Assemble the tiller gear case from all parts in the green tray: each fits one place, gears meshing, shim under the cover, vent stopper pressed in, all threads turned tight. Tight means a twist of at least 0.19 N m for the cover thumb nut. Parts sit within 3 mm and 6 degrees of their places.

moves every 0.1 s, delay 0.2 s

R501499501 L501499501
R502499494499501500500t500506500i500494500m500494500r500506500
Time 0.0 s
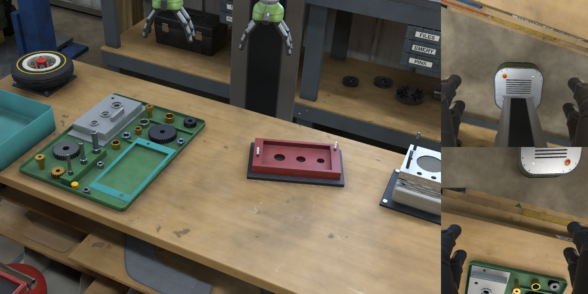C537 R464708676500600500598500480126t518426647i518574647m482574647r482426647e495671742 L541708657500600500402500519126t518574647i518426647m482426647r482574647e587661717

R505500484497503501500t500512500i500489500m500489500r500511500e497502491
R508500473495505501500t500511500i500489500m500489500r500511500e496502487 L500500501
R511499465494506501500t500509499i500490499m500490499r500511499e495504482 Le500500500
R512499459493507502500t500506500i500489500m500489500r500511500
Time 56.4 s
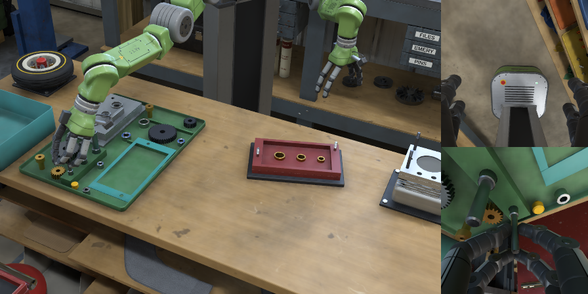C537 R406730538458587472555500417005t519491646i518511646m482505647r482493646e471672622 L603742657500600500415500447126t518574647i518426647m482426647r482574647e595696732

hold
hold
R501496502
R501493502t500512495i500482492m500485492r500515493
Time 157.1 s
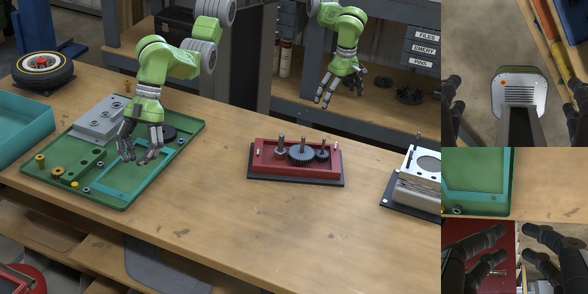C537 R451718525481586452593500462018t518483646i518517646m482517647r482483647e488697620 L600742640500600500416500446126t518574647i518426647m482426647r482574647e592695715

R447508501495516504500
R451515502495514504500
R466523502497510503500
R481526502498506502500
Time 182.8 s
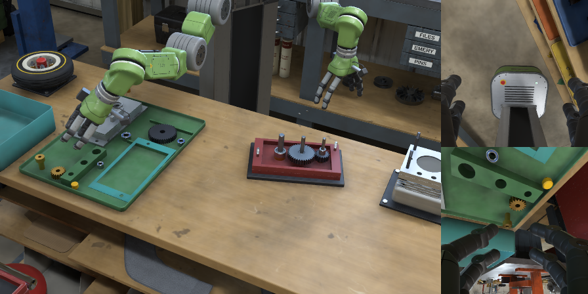C537 R409717546439579502498500400038t518473647i518527647m482527646r482473646e481690613 L600742640500600500416500446126t518574647i518426647m482426647r482574647e592695715

R480528498499501501500
R492523499
R499516501499500500500
R502508501
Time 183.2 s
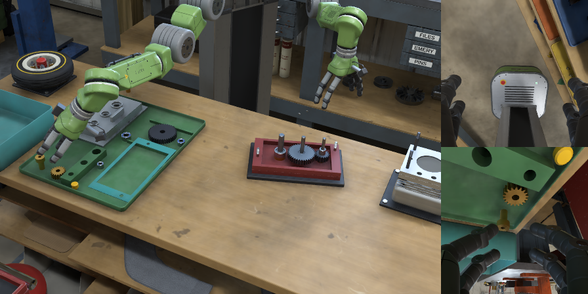C537 R395728546439579505493501400038t518473647i518527647m482527646r482473646e473682610 L600742640500600500416500446126t518574647i518426647m482426647r482574647e592695715

R501502501
hold
hold
hold
hold
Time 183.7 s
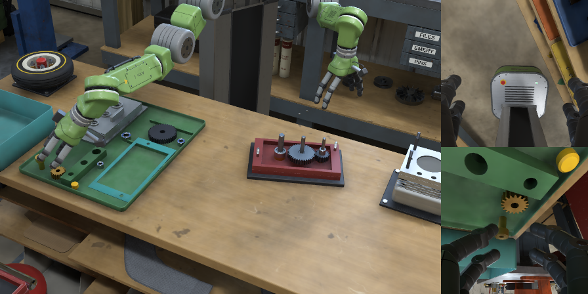C537 R395731545439579505493500400038t518473647i518527647m482527646r482473646e472683610 L600742640500600500416500446126t518574647i518426647m482426647r482574647e592695715

R502498502
hold
hold
hold
R500505500t500502500i500498500m500498500r500501500
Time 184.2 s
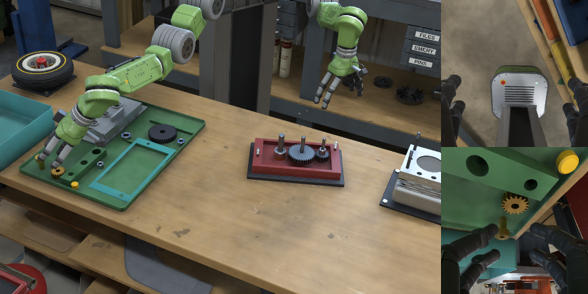C537 R396731545439579505493500400038t518473647i518527647m482527646r482473646e473683610 L600742640500600500416500446126t518574647i518426647m482426647r482574647e592695715

R500512499t500506499i500492498m500492499r500507499
R500516498t500501500i500498500m500498500r500501500
R500515498i500501500m500501500r500500501
R500513500
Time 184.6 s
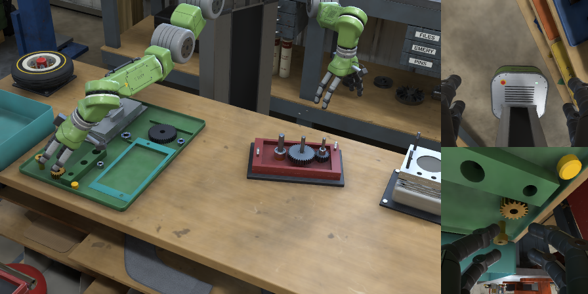C537 R396735545439579505493501400031t518477646i518523646m482523646r482476646e472682609 L600742640500600500416500446126t518574647i518426647m482426647r482574647e592695715

R501510501
R501508502
R501505501
R500502501
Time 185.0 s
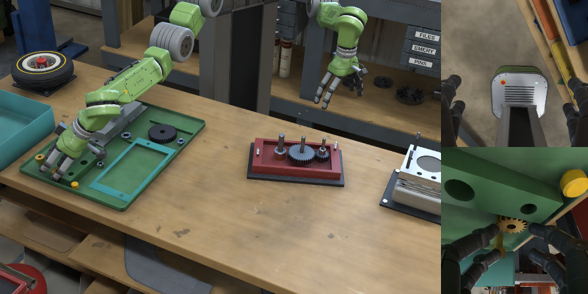C537 R396740544439579505493501400036t518474647i518525646m482525646r482474647e472681608 L600742640500600500416500446126t518574647i518426647m482426647r482574647e592695715

hold
hold
Ri500498500m500498500r500504499
Ri500496501m500496501r500506500
Ri500496500m500496500
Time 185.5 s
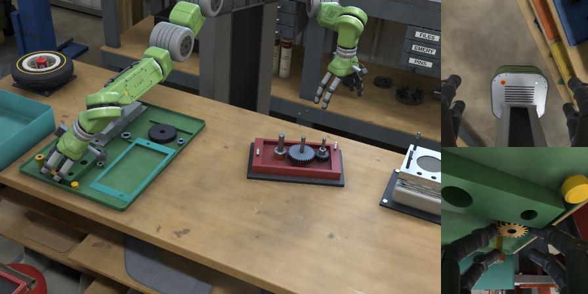C537 R396741544439579505493500400036t518473647i518525646m482525646r482474647e472680608 L600742640500600500416500446126t518574647i518426647m482426647r482574647e592695715

Ri500495500m500495500r500505500
Ri500494500m500494500r500506500
Rr500506500
Ri500500499m500495500r500505500
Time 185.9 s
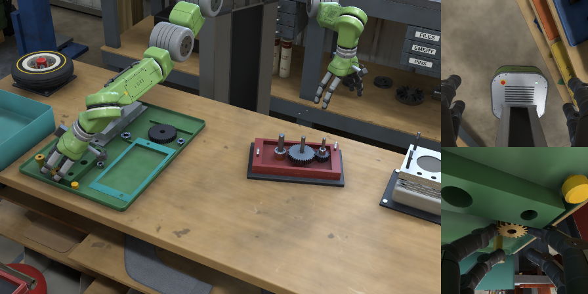C537 R396741544439579505493500400033t518473647i518522647m482522647r482479647e472680608 L600742640500600500416500446126t518574647i518426647m482426647r482574647e592695715

Ri500501499m500494500r500506500
Rr500506500
Rm500495500r500506500
Rm500494500r500506500
